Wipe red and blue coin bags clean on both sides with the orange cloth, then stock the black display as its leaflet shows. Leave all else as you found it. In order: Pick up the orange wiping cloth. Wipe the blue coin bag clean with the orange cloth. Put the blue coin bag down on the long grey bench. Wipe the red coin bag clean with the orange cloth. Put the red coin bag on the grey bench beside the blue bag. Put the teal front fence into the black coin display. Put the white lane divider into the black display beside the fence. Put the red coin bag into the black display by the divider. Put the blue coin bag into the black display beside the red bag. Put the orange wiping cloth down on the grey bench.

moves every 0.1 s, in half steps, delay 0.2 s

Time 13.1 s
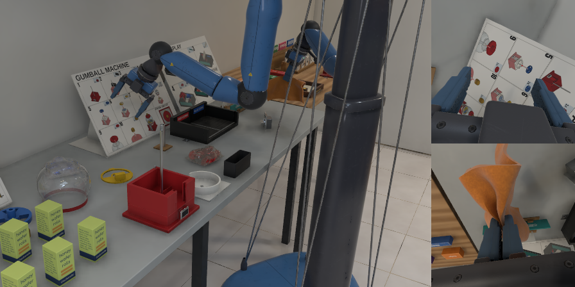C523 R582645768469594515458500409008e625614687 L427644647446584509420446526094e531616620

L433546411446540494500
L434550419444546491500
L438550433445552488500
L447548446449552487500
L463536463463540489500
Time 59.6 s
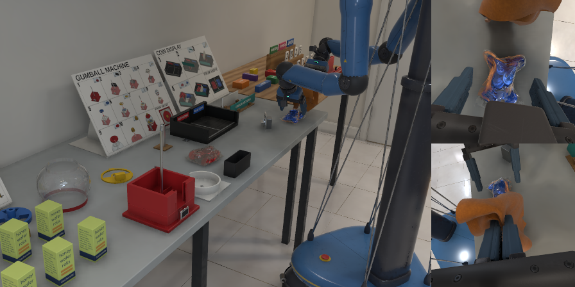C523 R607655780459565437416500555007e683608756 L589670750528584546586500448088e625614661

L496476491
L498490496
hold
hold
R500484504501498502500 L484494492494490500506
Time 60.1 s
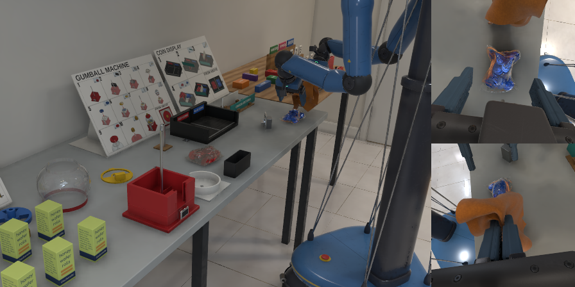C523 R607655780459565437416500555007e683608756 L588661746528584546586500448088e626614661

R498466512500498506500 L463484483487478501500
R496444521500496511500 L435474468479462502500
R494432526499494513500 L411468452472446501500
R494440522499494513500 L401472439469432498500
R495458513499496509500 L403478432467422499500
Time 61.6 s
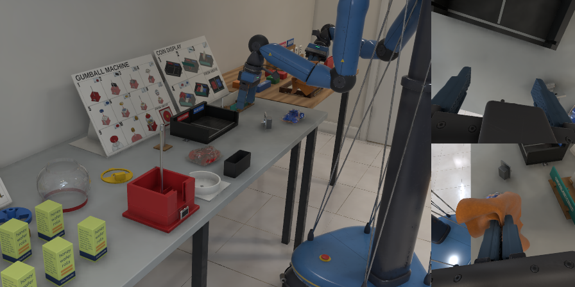C523 R606638786454561435415490552007e682607761 L531654698481598496523508597094e615616674

L439514395493414529500
L440518393492418534500
L444526396492428534500
L449532404494438533500
L464528428494454526500
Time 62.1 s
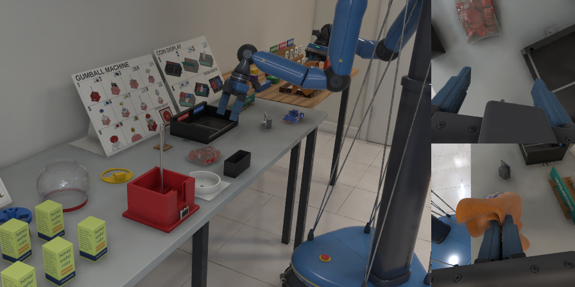C523 R606638786454561435415490552007e682607761 L515658670470591470444509583094e610616675

L479522455494474518500
L489510479497488508500
L498502494
hold
hold
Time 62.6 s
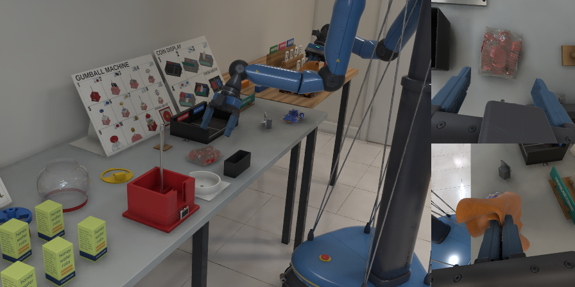C523 R606638786454561435415490552007e682606761 L507663656467584457421500562094e607616675

L497506493502502499500
L491514484505502496500
L485522474510502492500
L478530463513504490500
L478534463513504490500
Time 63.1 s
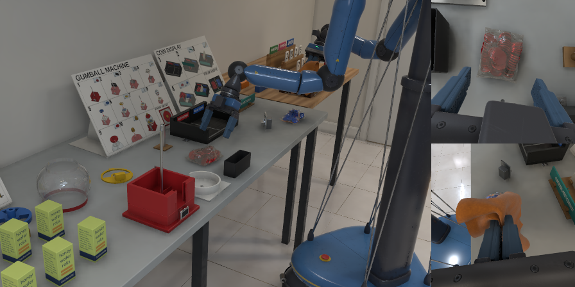C523 R606638786454561435415490552007e682607761 L506665653468586460422500563094e604615675

L480536467510502494500
L484534476507500495500
L489534483
L490532487
L492528490
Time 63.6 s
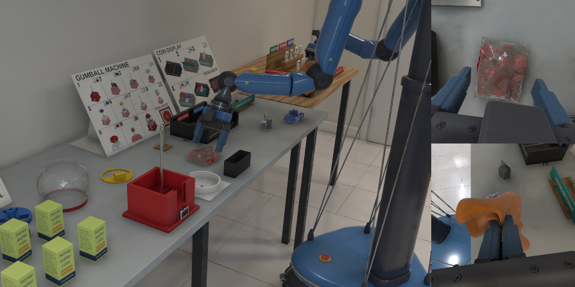C523 R606638786454561435415490552007e682606761 L500675645474591469423500564094e595614672

L493520494
L496514495
hold
hold
hold
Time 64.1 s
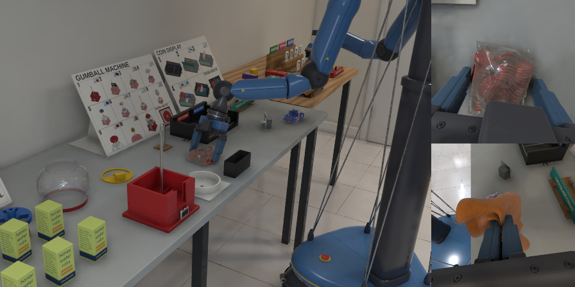C523 R606638786454561435415490552007e682607761 L499682643474591469423500564094e592613672

L502500499
hold
L502500499
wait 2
L500500500500502500497
hold
L502500499500500500500
L502500499500500500496
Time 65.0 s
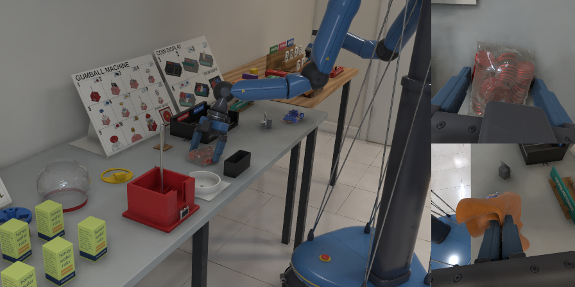C523 R606638786454561435415490552007e682606761 L499682643473591469424500565094e592613672

hold
L500498500500500500497
hold
L500500500500500500497
hold
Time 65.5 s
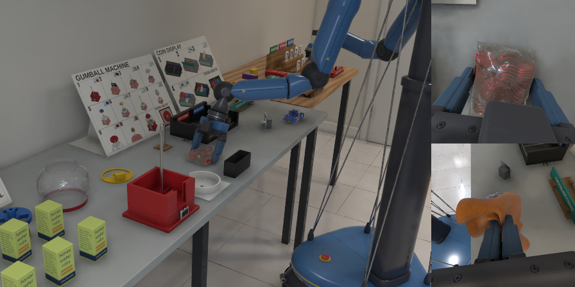C523 R606638786454561435415490552007e682606761 L499682643473591469424500565087e593613672

L500498500500500500497
hold
L500500500500500500497
hold
L500500500500500500497
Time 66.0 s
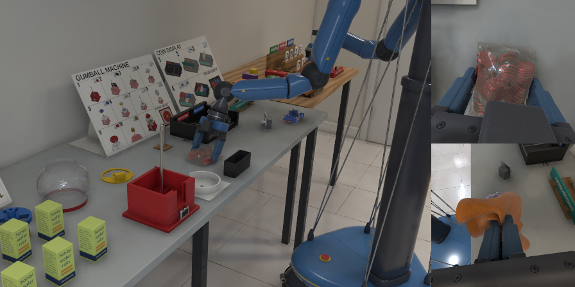C523 R606638786454561435415490552007e682607761 L499682643474591469424500565078e592613672

hold
L500498500500500500497
hold
L500500500500500500497
hold
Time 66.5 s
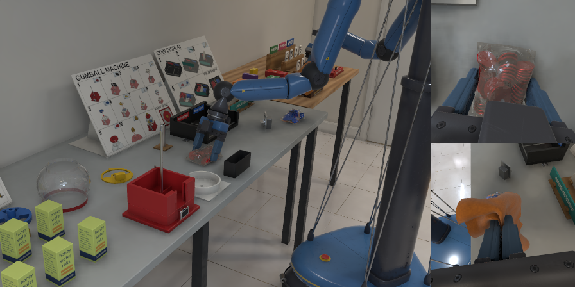C523 R606638786454561435415490552007e682607761 L499682643474591469424500565073e592613672

L500500500500500500497
hold
hold
L500498500500500500497
hold
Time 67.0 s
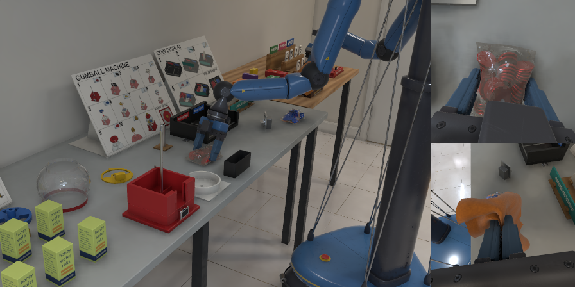C523 R606638786454561435415490552007e682606761 L499682643474591469424500565068e592613672

hold
hold
L499500498500500500497
L499500498500500500496
hold
L502498499500500500497
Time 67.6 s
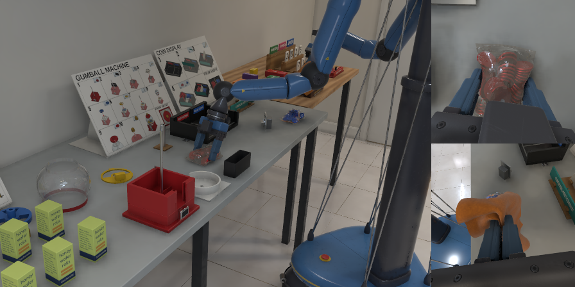C523 R606638786454561435415490552007e682606761 L499682643474591469424500565062e592613672

hold
L500500500500500500497
hold
L500496500500500500497
L501486502
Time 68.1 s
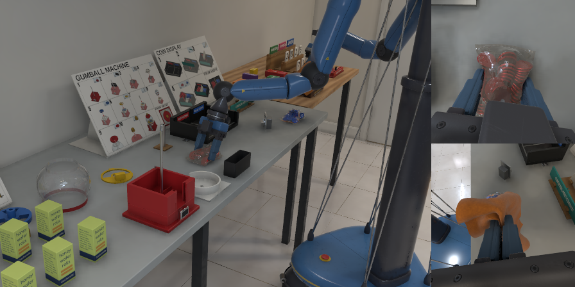C523 R606638786454561435415490552007e682606761 L499682643474591469424500565057e592613672

L503476501501498502497
L503460501
L503446501500500500497
L501436502
L501436502
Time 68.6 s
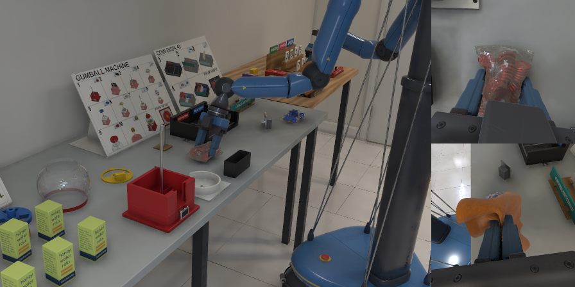C523 R606638786454561435415490552007e682606761 L499675643473591469423499564051e594614672

L501450502500500500497
L501468502
L502486499
L500494500500500500497
L500498500
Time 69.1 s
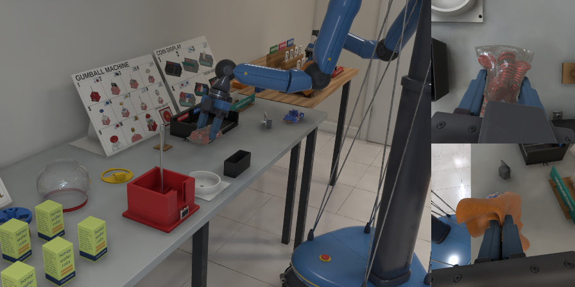C523 R606638786454561435415490552007e682606761 L500662643473591469423499564048e594614672

hold
hold
hold
L500498500500500500497
L498498501500500500496
hold
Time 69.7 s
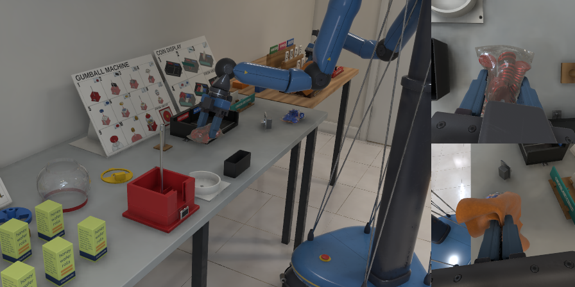C523 R606638786454561435415490552007e682607761 L500662643473591469423499564044e594614672

hold
hold
R496488506503502501500 L503494518508500499500
R488474514503508501500 L504488542520498496500
R478454526502516499500 L507480575534500493500
R472436537502522499500 L511472604546502490500
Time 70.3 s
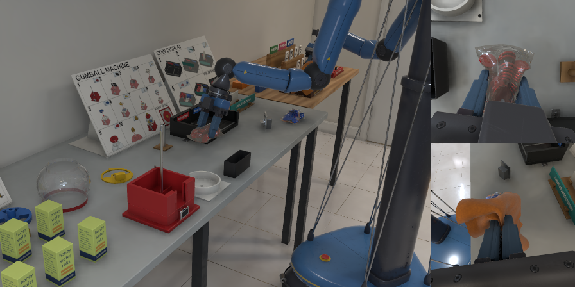C523 R605636787453561437416490553007e682606761 L500661646474593473423497564043e593614672

R468420543502526499500 L516470621552504485500
R468412543501530497500 L521468628556508483500
R467406542499532498500 L526466630556514483500
R467406535497532499500 L532464630555518482500
R468414526496530500500 L536466628555518482500
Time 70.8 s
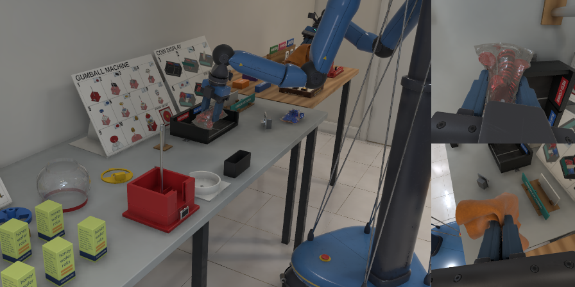C523 R597616798441563450430491571007e678602767 L504654677486597518424478562043e590613673

R468424517496526502500 L539466627554518480500
R476444510496518502500 L545464624555518477500
R484464504496512502500 L549462623557518474500
R492482501 L553458619556518473500
L558456614555518471500
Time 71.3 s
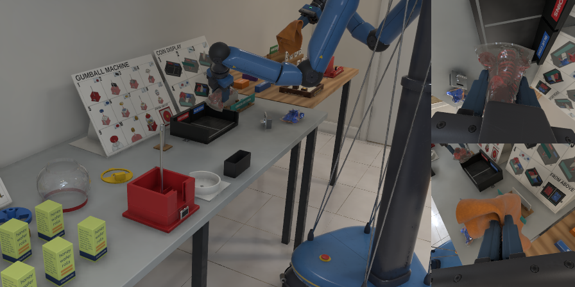C523 R589596803431562462448494585007e673599771 L515644712511576564429461558043e587612675

R500500500500502500500 L563452610555518464500
L566448607555518460500
L568444602553518456500
R502500499 L570440596549518451500
R502500499500502500500 L572438591547520446500
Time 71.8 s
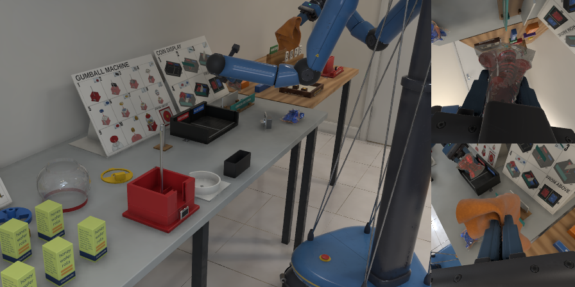C523 R588595803430561464450494586007e673598771 L532631743541528587424458550043e586612680

L572436585544522443500
L572434580539526438500
L572432579539528436500
L568436571535530438497
L562442561528530443496
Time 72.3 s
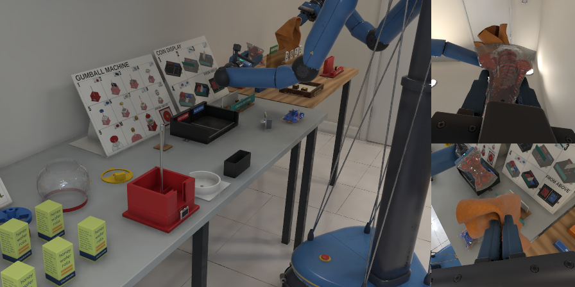C523 R588595803430562464450494586007e673599770 L552614767558466574418480554043e586610690

L546458544521524457509
L530472526513516473497
L515486511505508487500
L503494503502502495497
hold
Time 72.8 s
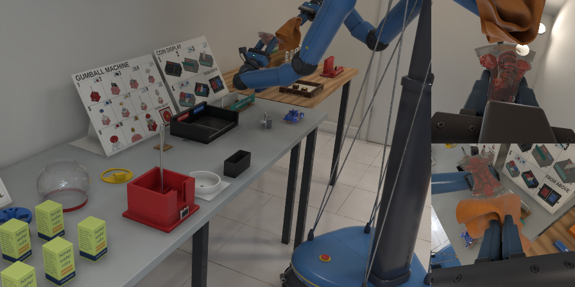C523 R589595803430561464450494586007e673599770 L565602780550430551428500569040e588609699

hold
hold
hold
R489506489
R474516474
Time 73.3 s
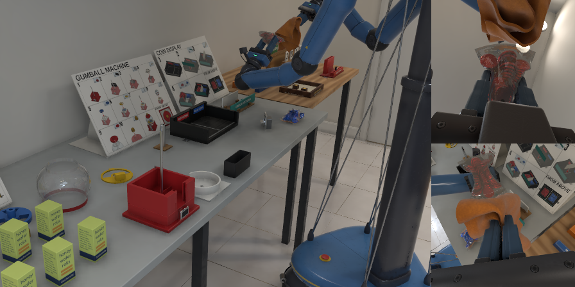C523 R588595803430561464450494586007e673599770 L565602780549429551428500570038e588609700

R461524458
R451528449
R444522449
R442508455
R444490458
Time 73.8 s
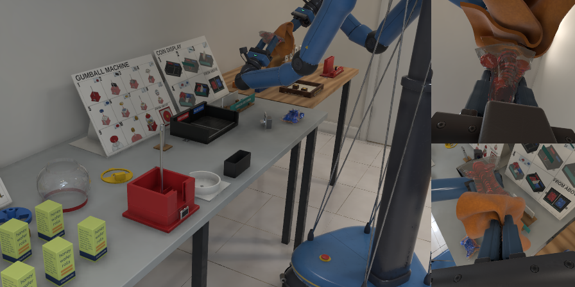C523 R577601792430562464450494586007e670600764 L565602780549429551428500570038e588609699

R447478457
R451472451
R456472445
R467476447498500501500
R482486456
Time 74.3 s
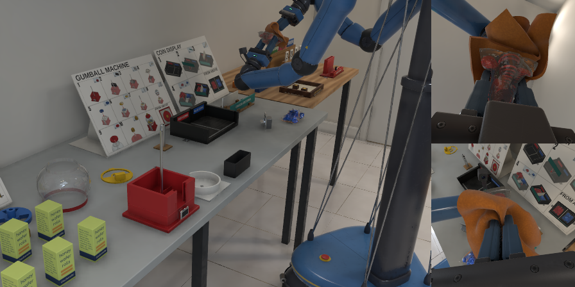C523 R563596780430562465451493587007e662598760 L564602779549429551428500569038e587609699

R509502485
R537518515 L506496504
R551528535
R553532545
R544528543 L501496502500500500497
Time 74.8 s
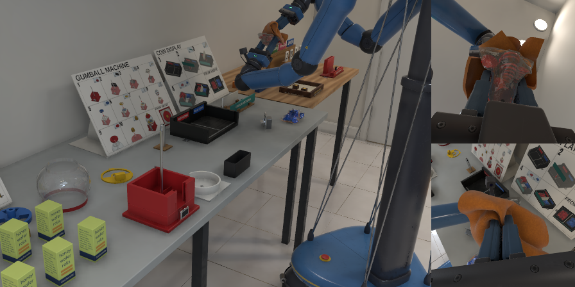C523 R567597779430561464450494587007e665600759 L565602779549430551428500570037e588609699

R528522532 L500498500500500500496
R503504501 L499498498500500500509
R477486471
R460474456
R453472455 L499500498500500500497
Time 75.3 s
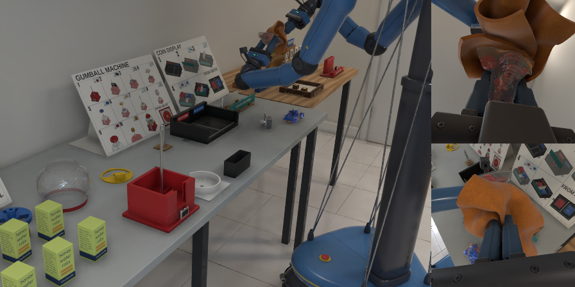C523 R571600783430562464450494586007e667601760 L565602780550430551428500570034e588609699

R452474462
R458482472 L503498503500500500497
R483496501 L506498504500500500497
R510512528
R530524546
